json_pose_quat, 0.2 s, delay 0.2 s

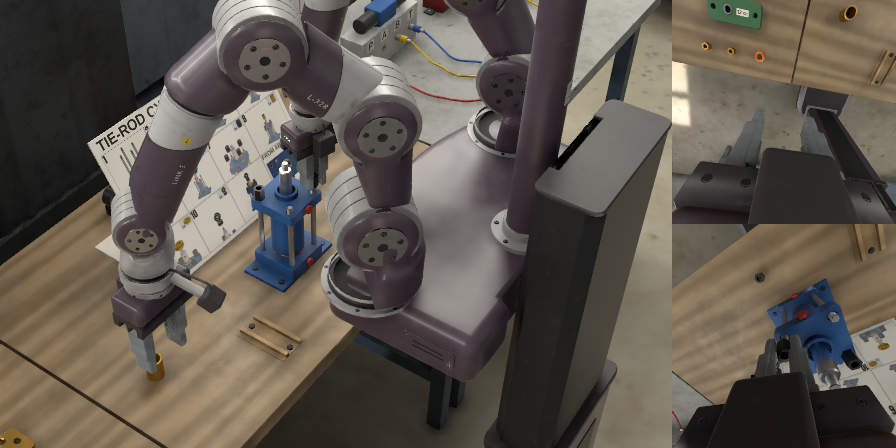R 379 -117 186, -1 0 -100, 31 95 -1, 16. L 256 386 303, 0 0 -100, 0 -100 0, 46. Base. Camera -432 974 1321, 42 -60 -67, -82 -57 0
{"right": {"position": [0.379, -0.117, 0.186], "rotation": [0.003, -0.159, -0.987, 0.002], "gripper": 0.016}, "left": {"position": [0.256, 0.386, 0.303], "rotation": [0.002, -1.000, 0.001, -0.002], "gripper": 0.046}, "base": [0.000, 0.000, 0.000]}

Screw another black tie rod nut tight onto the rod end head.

{"right": {"position": [0.378, -0.116, 0.181], "gripper": 0.000}, "left": {"position": [0.256, 0.386, 0.302]}}
